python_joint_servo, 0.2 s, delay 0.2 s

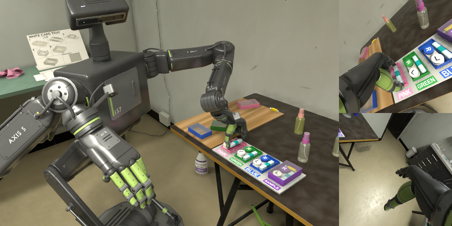R joints 47 75 -12 131 78 -98 43, 381 -328 248, 0 0 -100, 100 0 0, 96, tips 15 -12 123, 21 106 124, 4 106 125, -13 107 122, -28 104 102. L joints 94 40 -111 119 62 -103 145, 423 226 47, 0 0 -100, -43 -90 0, 41, tips 15 -9 125, 15 -84 126, 6 -45 64, -10 -42 58, -22 -41 53. Torso joints 300. Base. Camera 709 -628 620, -51 74 -44, 84 53 -8
right.servo_j([0.819, 1.310, -0.213, 2.278, 1.354, -1.712, 0.743])
right.gripper.move(0.096)
right.move_thumb(0.015, -0.012, 0.123)
right.move_index(0.021, 0.106, 0.124)
right.move_middle(0.004, 0.106, 0.125)
right.move_ring(-0.013, 0.107, 0.122)
right.move_little(-0.028, 0.104, 0.102)
left.servo_j([1.646, 0.700, -1.945, 2.085, 1.089, -1.792, 2.532])
left.gripper.move(0.041)
left.move_thumb(0.015, -0.009, 0.125)
left.move_index(0.015, -0.084, 0.126)
left.move_middle(0.006, -0.045, 0.064)
left.move_ring(-0.010, -0.042, 0.058)
left.move_little(-0.022, -0.041, 0.053)
torso.move(0.300)
base.move(0.000, 0.000, 0.000)

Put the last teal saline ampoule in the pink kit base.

left.servo_j([1.643, 0.704, -1.947, 2.089, 1.085, -1.791, 2.534])
left.gripper.move(0.025)
left.move_thumb(0.015, -0.015, 0.125)
left.move_index(0.015, -0.078, 0.126)
left.move_ring(-0.010, -0.041, 0.058)
left.move_little(-0.021, -0.040, 0.053)
